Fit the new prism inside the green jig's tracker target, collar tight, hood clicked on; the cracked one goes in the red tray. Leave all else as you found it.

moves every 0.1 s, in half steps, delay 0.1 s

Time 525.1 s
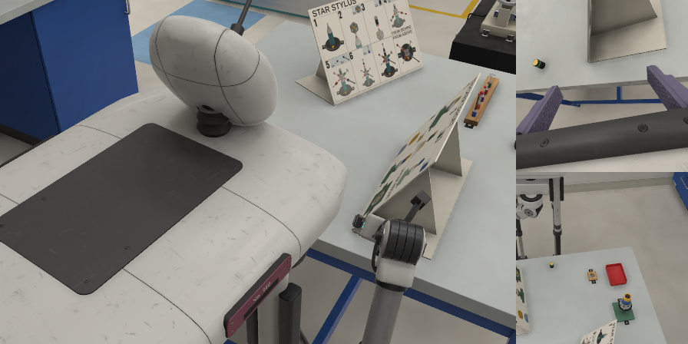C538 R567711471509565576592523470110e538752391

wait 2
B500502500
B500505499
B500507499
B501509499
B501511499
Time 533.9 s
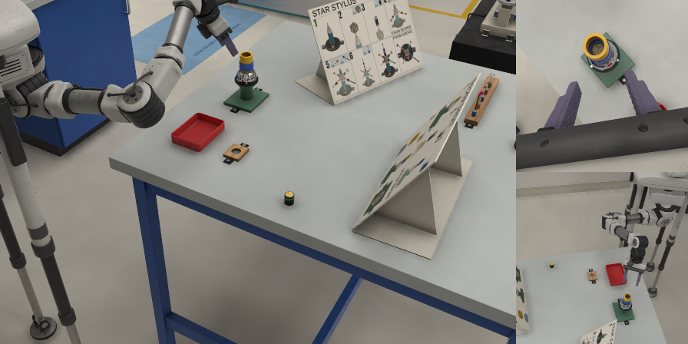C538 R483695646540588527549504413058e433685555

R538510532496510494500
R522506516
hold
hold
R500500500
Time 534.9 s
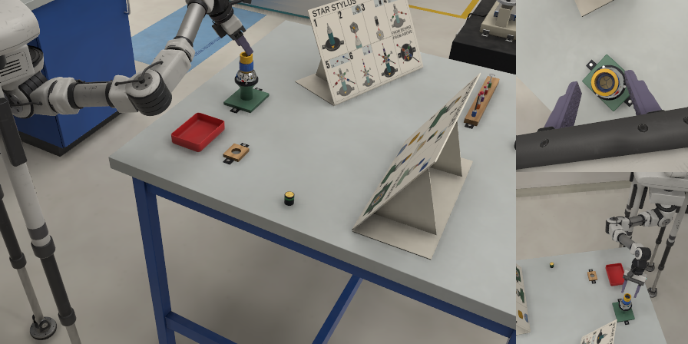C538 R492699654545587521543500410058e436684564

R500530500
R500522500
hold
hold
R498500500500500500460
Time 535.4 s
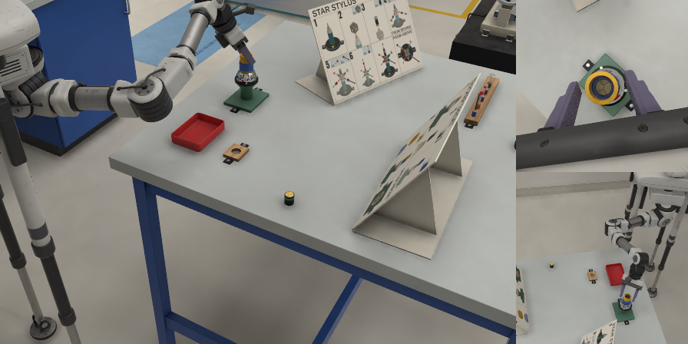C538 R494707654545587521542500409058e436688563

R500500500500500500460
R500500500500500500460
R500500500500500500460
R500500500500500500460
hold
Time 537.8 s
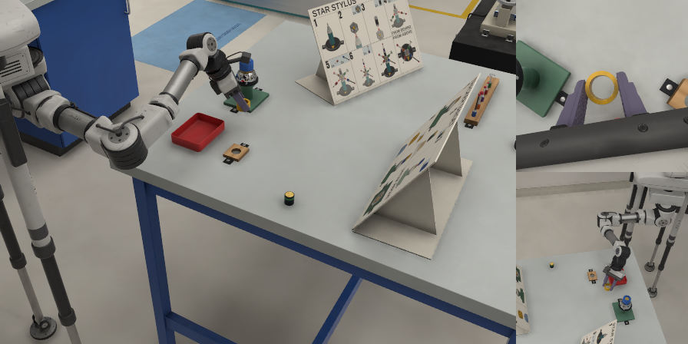C538 R492729618548587512524500403038e423704535

R500554500500504500500
R500534500
R500520500
R500510500
hold
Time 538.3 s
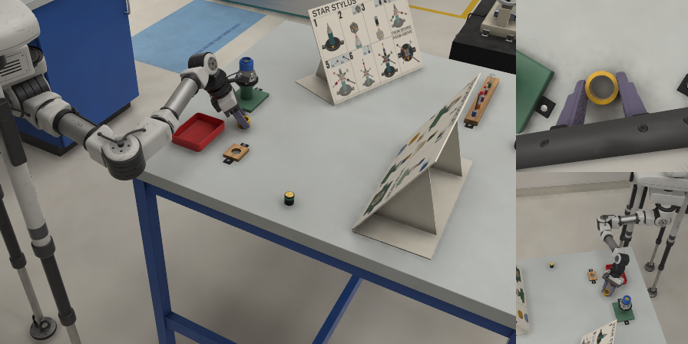C538 R492742618549587510521500402038e422711534

hold
R500504500500500500516
R500502500
hold
hold
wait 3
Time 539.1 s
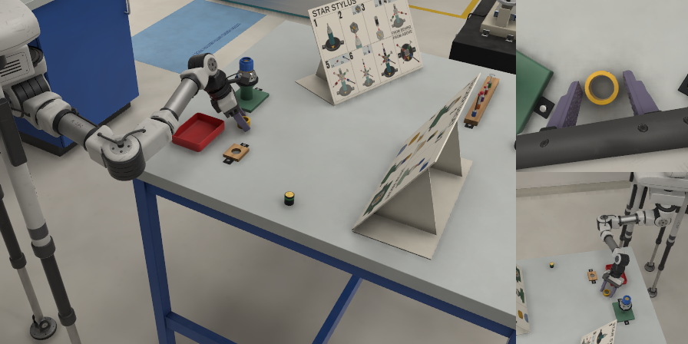C538 R492742618549587510521500402054e422711534

hold
R500474500500502502500
R500446500502506504508
R498424500502516510500
R496416500504526518500
R494412502504530520500
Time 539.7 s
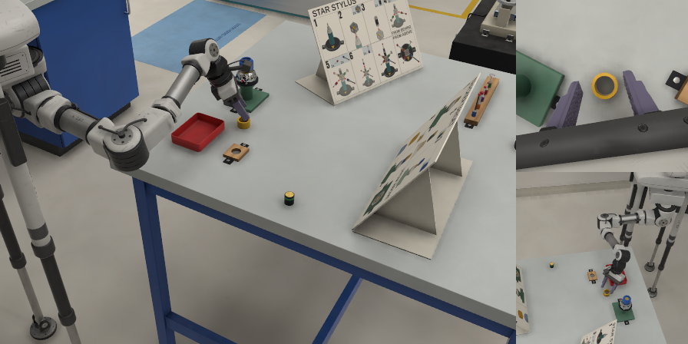C538 R492730618545589508513502401054e424705536

R494412504504530520500
R496412512504530520500e516406538
R498416526506532520500e508380542
R500424542506532520500e505380558
R501438558504532520500e513414580
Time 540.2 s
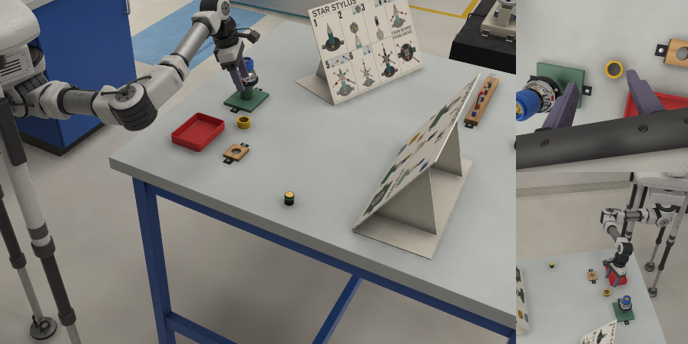C538 R491707621529596501483506402062e429683547

R503460574504532520500e523454596
R503482586504530520500e527484604
R505498588504530520500
R505510588504532518500
R503530580504532518500
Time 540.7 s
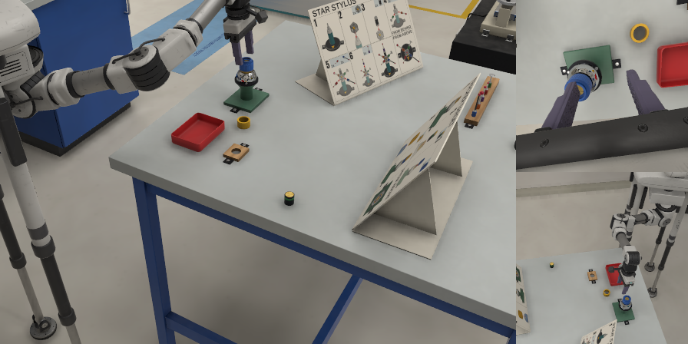C538 R492700642510599499454503411062e434671572

R501546566504528518500
R502554538504518512500
R502550512
R500540498
R500526498500500498500
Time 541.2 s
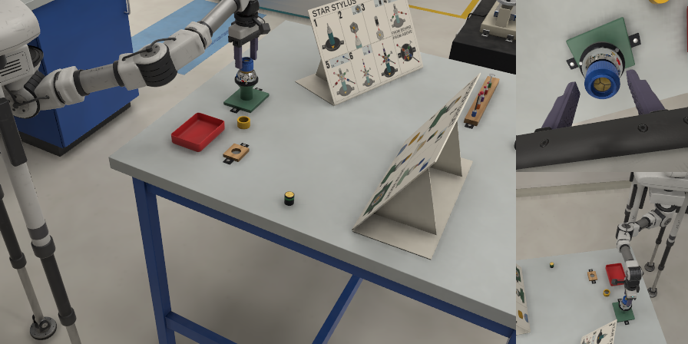C538 R493712653500600500440500420062e437677587

R500514502
hold
hold
R500498500500500500460
R500498500500500500460
R500500500500500500460
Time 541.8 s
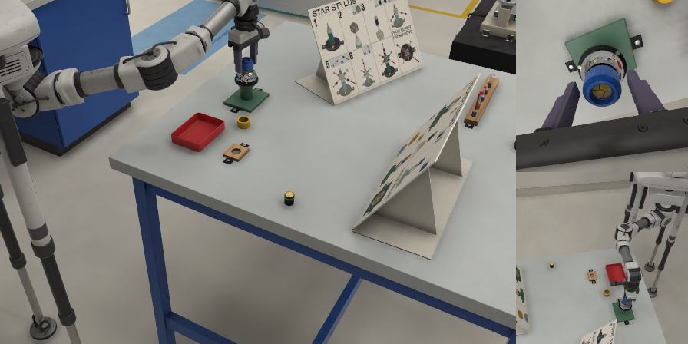C538 R493714653500600500439500420062e438678585

R500500500500500500460
R500500500500500500460
R500500500500500500490
R500500500500500500490
R500500500500500500490
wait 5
R500500500500454500500
R500500500500408500500
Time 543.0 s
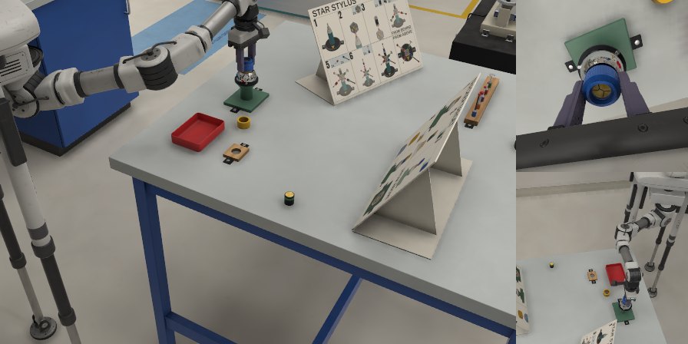C538 R493714653500600500439500420042e438678585

R502500500500388498500e498494498
R502500502500386498500
R502500502500386498500
R502500502502386498500
R502500504502386498500
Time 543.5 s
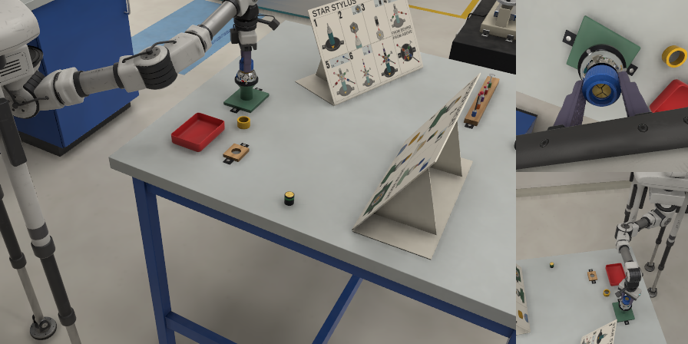C538 R492714653500600500528500404042e438678585

R502500504502388498500
R500500504502388498500
R500500504502386498500
R500500504502386498500
R500500504502386498500
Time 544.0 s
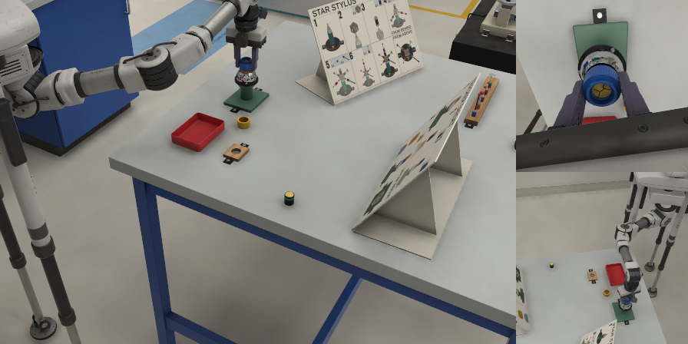C538 R493714653500600500597500475042e438679585

R498500504502386498500
R498500506502386498500e496486496
R498500504500388498500
R498500504500388498500
R496500504502386500500
